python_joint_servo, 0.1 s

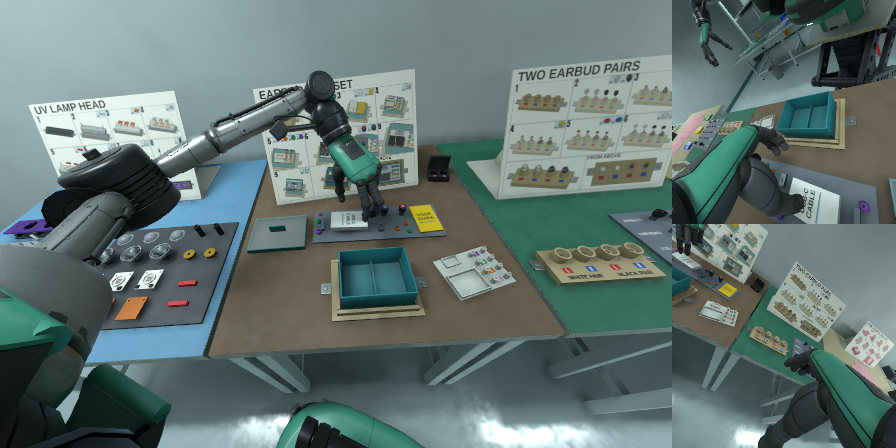R joints 92 135 -57 132 120 -68 -10, 302 -422 235, 0 0 -100, 98 21 0, 96, tips 15 -12 123, 21 106 124, 4 106 125, -13 107 122, -28 104 102. L joints 91 44 -74 82 118 -91 -79, 513 148 101, -1 -1 -100, 46 89 -2, 65, tips 15 -7 125, 24 -87 126, 6 -87 125, -10 -40 66, -21 -39 60. Torso joints 180. Base. Camera 171 32 424, 62 30 -72, 36 -93 -8
right.servo_j([1.608, 2.350, -0.992, 2.310, 2.086, -1.180, -0.177])
right.gripper.move(0.096)
right.move_thumb(0.015, -0.012, 0.123)
right.move_index(0.021, 0.106, 0.124)
right.move_middle(0.004, 0.106, 0.125)
right.move_ring(-0.013, 0.107, 0.122)
right.move_little(-0.028, 0.104, 0.102)
left.servo_j([1.588, 0.775, -1.283, 1.435, 2.066, -1.583, -1.370])
left.gripper.move(0.065)
left.move_thumb(0.015, -0.007, 0.125)
left.move_index(0.024, -0.087, 0.126)
left.move_middle(0.006, -0.087, 0.125)
left.move_ring(-0.010, -0.040, 0.066)
left.move_little(-0.021, -0.039, 0.060)
torso.move(0.180)
base.move(0.000, 0.000, 0.000)

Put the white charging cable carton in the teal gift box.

right.servo_j([1.608, 2.349, -0.991, 2.309, 2.086, -1.181, -0.177])
left.servo_j([1.645, 0.696, -1.349, 1.300, 2.102, -1.694, -1.561])
left.move_ring(-0.011, -0.040, 0.066)
